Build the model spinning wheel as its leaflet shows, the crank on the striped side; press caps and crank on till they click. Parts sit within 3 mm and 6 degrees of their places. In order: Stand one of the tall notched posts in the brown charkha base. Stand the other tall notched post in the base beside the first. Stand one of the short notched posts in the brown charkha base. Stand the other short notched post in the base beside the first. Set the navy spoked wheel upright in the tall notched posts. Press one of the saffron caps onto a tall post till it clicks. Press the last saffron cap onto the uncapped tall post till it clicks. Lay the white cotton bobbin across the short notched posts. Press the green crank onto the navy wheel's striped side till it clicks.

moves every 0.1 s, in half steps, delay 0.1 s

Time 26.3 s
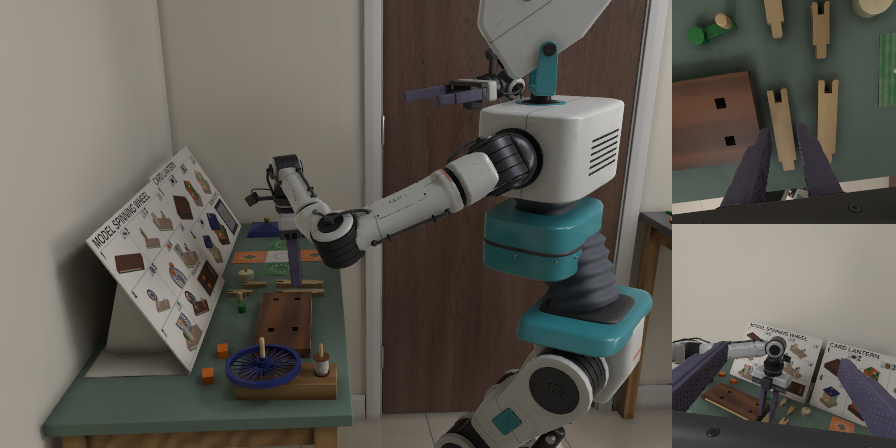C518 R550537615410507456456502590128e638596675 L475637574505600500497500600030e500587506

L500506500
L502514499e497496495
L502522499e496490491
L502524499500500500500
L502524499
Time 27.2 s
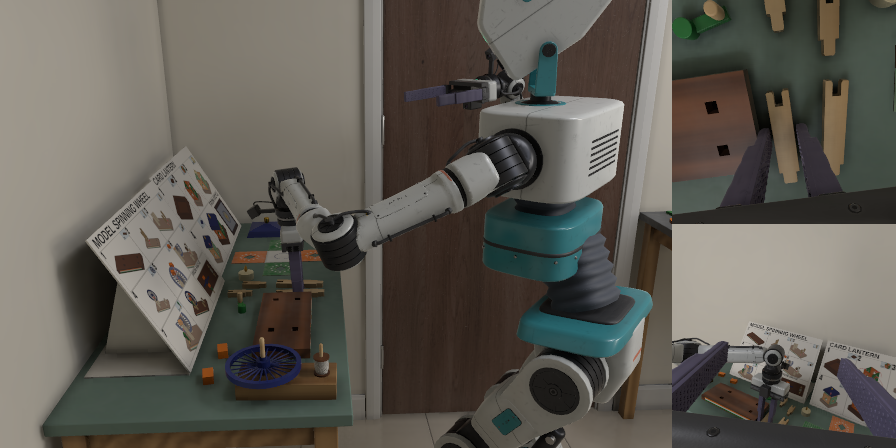C518 R550537615410507456456502590128e638596675 L476644573505600500497500600030e501587504

hold
L500500500500500500470
hold
hold
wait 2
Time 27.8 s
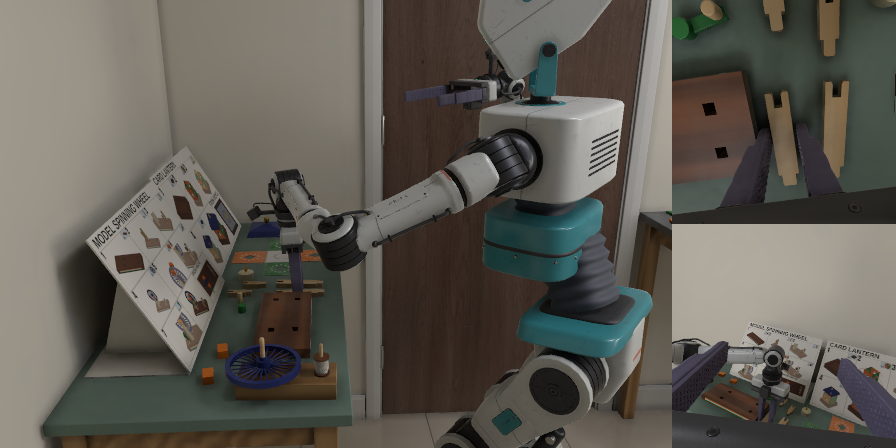C518 R550537615410507456456502590128e638596675 L476645573505600500497500600030e501587504

hold
hold
hold
L498490500500500502500
L492478498500500506500
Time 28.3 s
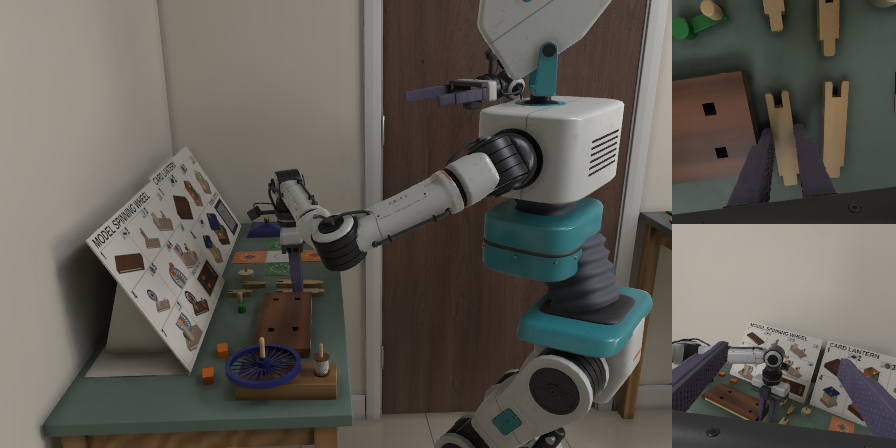C518 R550537615410507456456502590128e638596675 L476644573505600500497500600023e501587504

L479462493504500516500
L462450486507500529500
L438442476510500544500
L418442463511498556500
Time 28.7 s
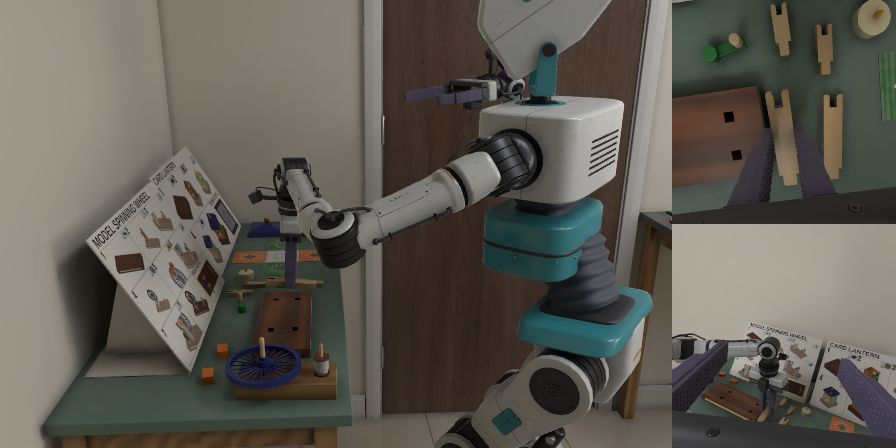C518 R550537615410507456456502590128e638596675 L467634570483598505498494600023e501583497

L412450447508496566500
L414458433507494572500
L430468417503494573500
L454476404495494571500
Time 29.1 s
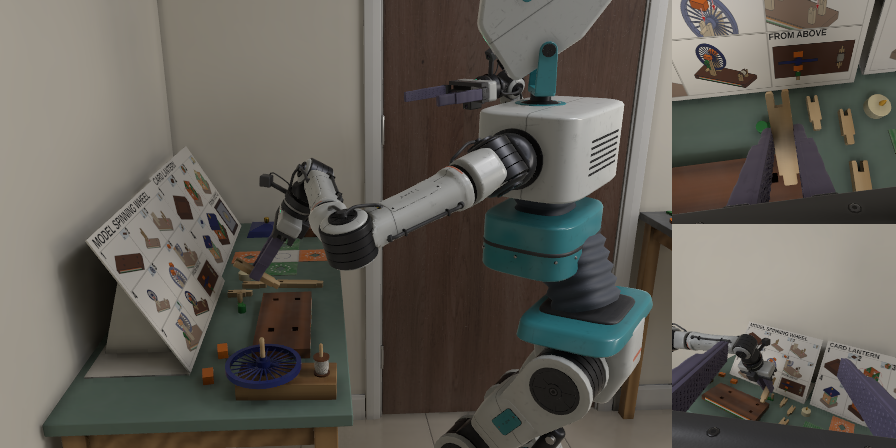C518 R550537615410507456456502590128e638596675 L451625558441580508498488599023e505578482

L487480396487496569500
L516482395482496566500
L542486405479498559500
L556490417479498552500
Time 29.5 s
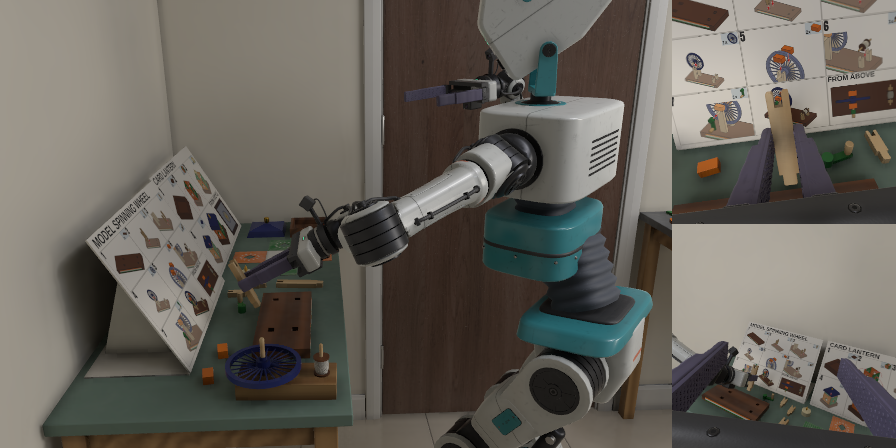C518 R550537615410507456456502590128e638596675 L451621536409542501500498600023e514570465

L555496435482498541500
L547504454485498529500
L530510472490498516500
L514510487494498509500
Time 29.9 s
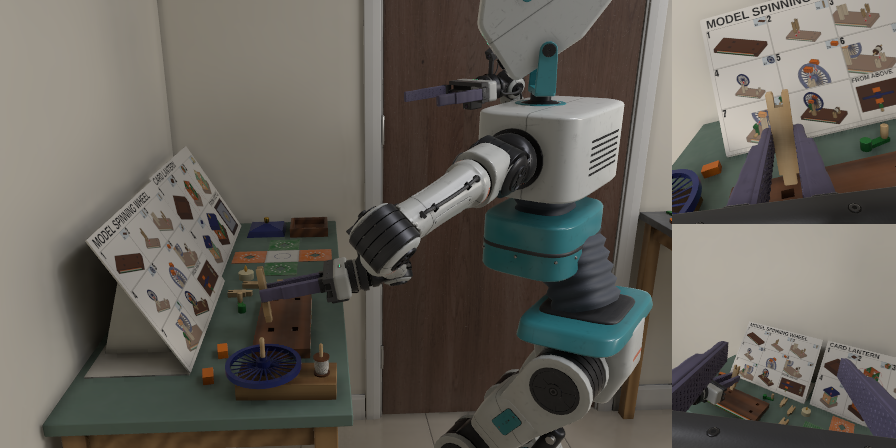C518 R550537615410507456456502590128e638596675 L462621524401517497499510599023e518571461

L505506495
hold
hold
L498504500
L498508500
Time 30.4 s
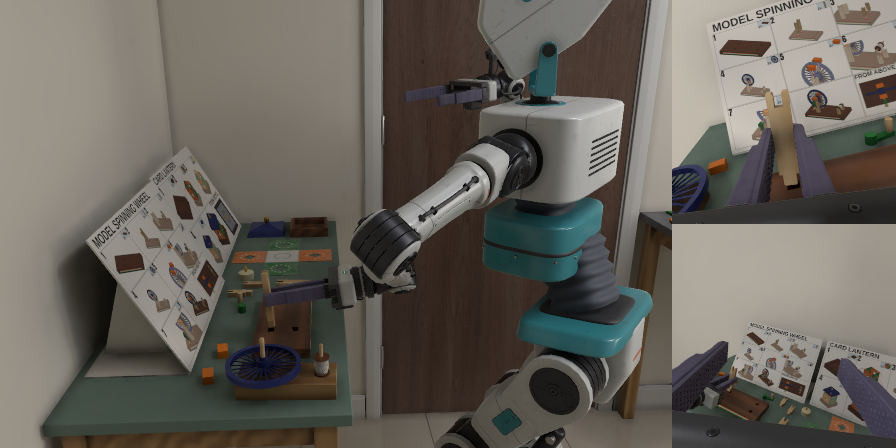C518 R550537615410507456456502590128e638596675 L463622523401514496498512599023e518573462

L498510500
L498510500
L498508501500500502500
L497504503501500502500
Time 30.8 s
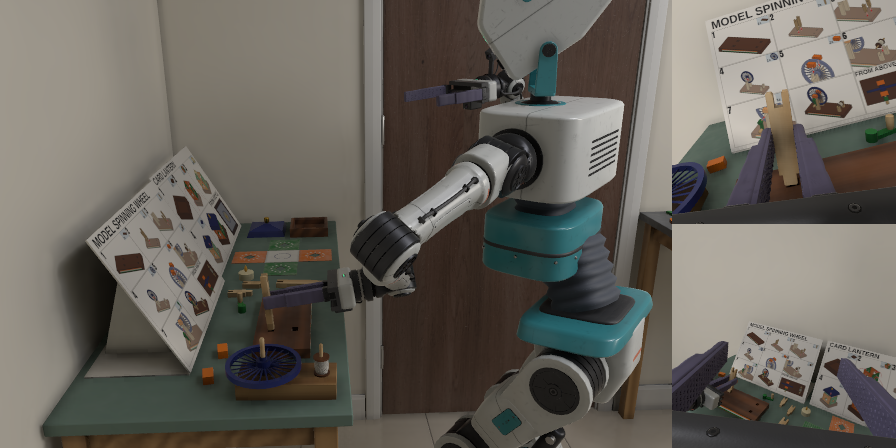C518 R550537615410507456456502590128e638596675 L463624522401514496498512599023e518575462

L500502500505500503500
L500502498509500506500
L503504497510500509500
L503506495512500511500
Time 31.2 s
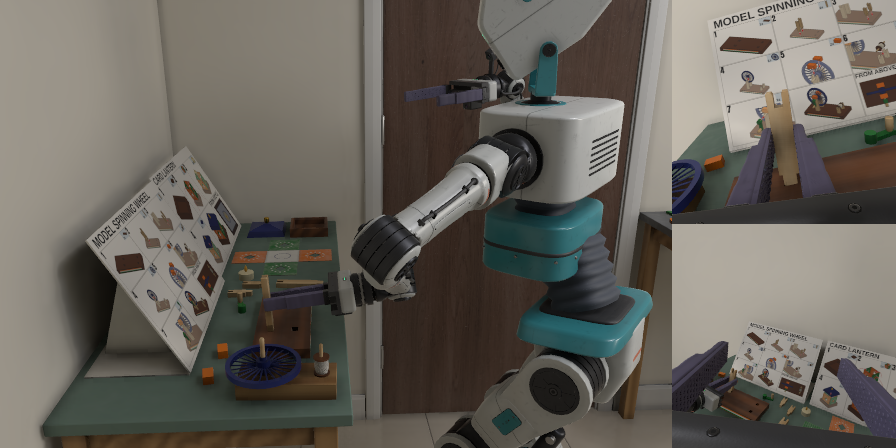C518 R550537615410507456456502590128e638596675 L463625522401511497498509600023e518576463

L503510495510500509500
L501514496507500506500
L500512498505500503500
L500510498
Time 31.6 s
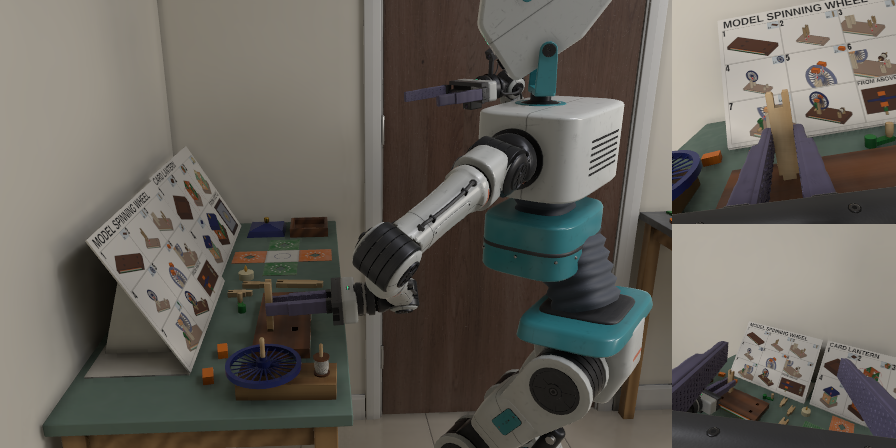C518 R550537615410507456456502590128e638596675 L464627521400506497498502600023e519579463

L500506498
hold
hold
L500502500500500500515
hold
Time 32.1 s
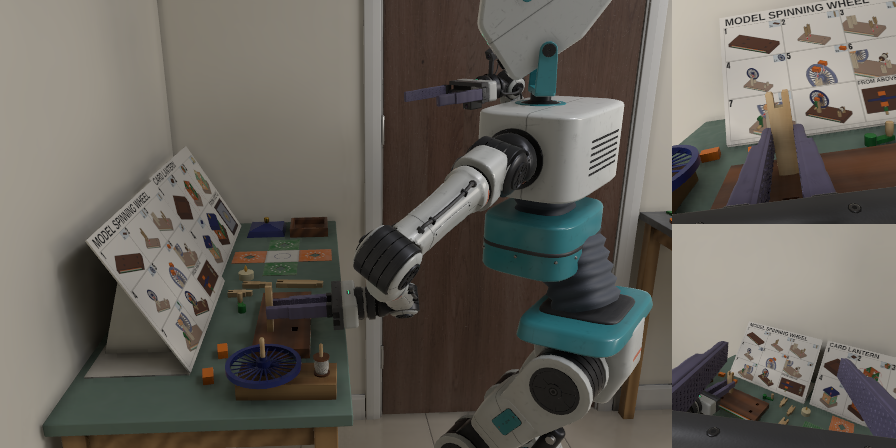C518 R550537615410507456456502590128e638596675 L464628521400504498497500600023e519580463

hold
hold
hold
hold
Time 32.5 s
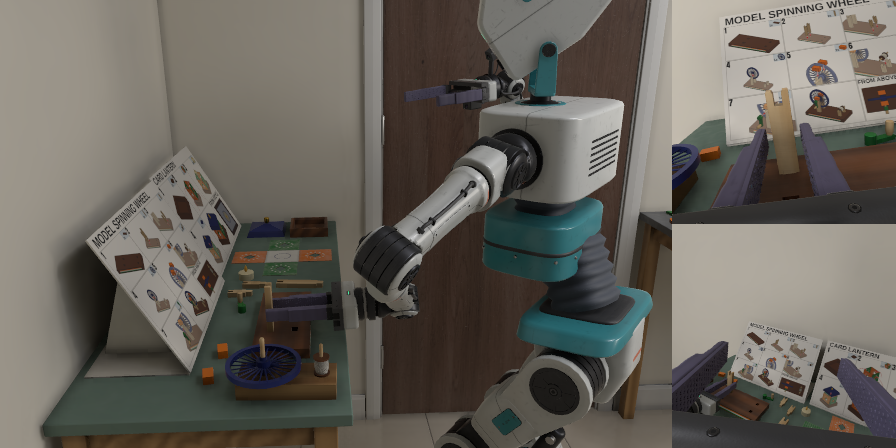C518 R550537615410507456456502590128e638596675 L464628521400505498498500600038e519581464

hold
hold
hold
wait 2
L504496499
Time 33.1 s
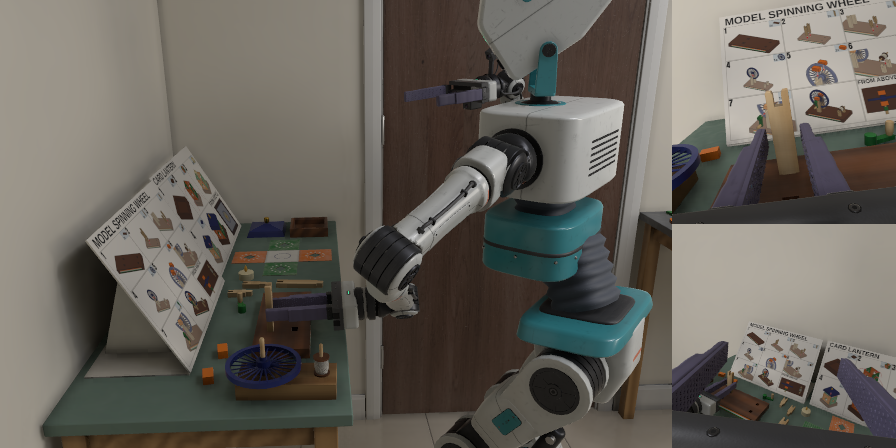C518 R550537615410507456456502590128e638596675 L464628521400505498498500600038e519580464

L508490500
L514482503
L518478511
L520480526499500496500
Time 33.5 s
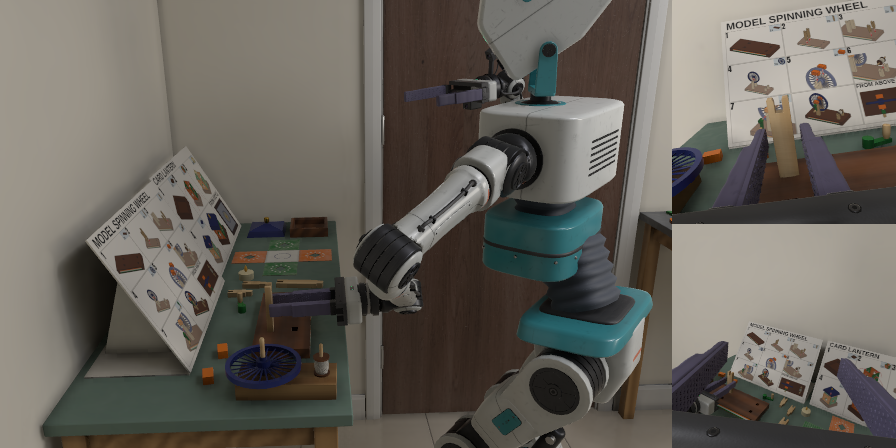C518 R550537615410507456456502590128e638596675 L466625522400505498498500600038e519580463

L521488548500500490500
L518502577500500484500
L515512597499500479500e485568562
L512518610498500475500e480572582
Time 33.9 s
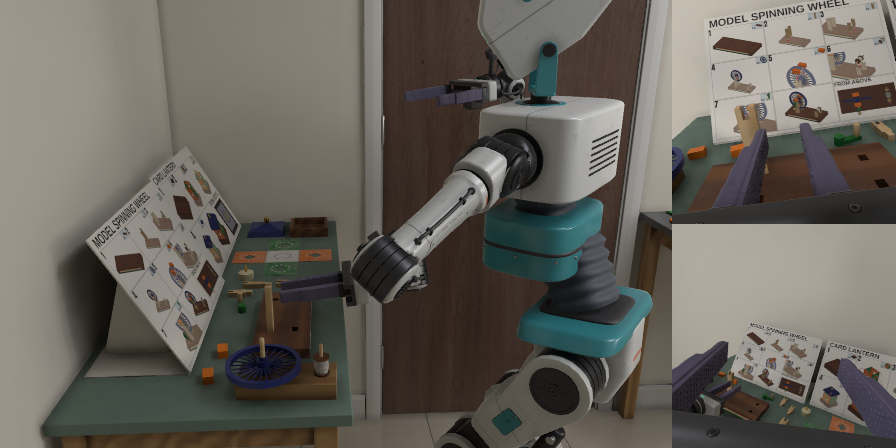C518 R550537615410507456456502590128e638596675 L471624534401514497497501600038e518586467

L510522618499500469500e481568594
L509520622499502461500
L510516618499502454500
L506510607499502444500
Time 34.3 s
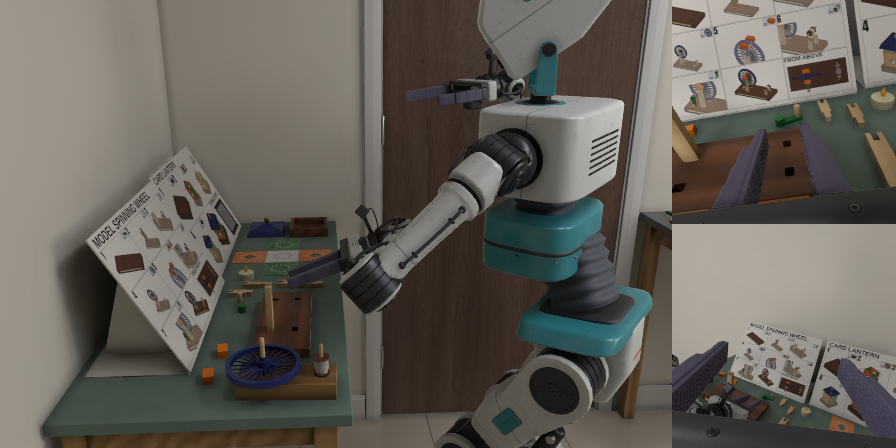C518 R550537615410507456456502590128e638596675 L473628560408539497498503600038e514600488

L506504592499504436500
L505500571499504430500
L503500552500504424500
L503508536501506422500e465454541
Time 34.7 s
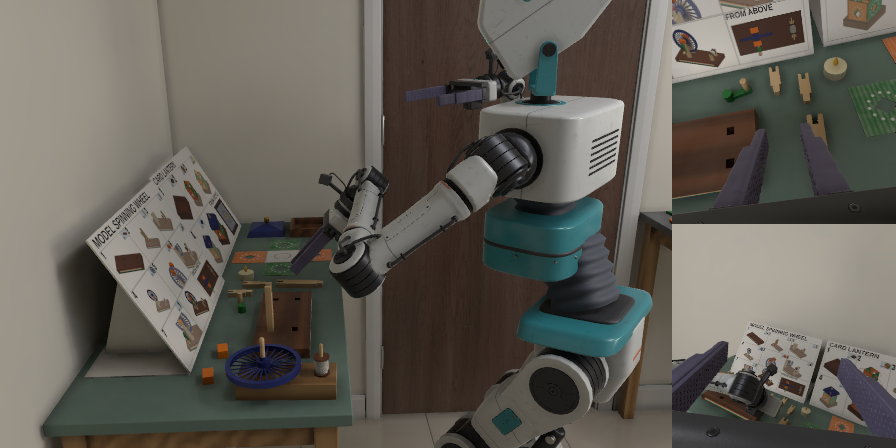C518 R550537615410507456456502590128e638596675 L474629579438578497501505600038e509603509

L503514528500506424500e458434520
L504520524503504431500e463434516
L505526522504504441500e475448518
L504526517502504457500e484462517
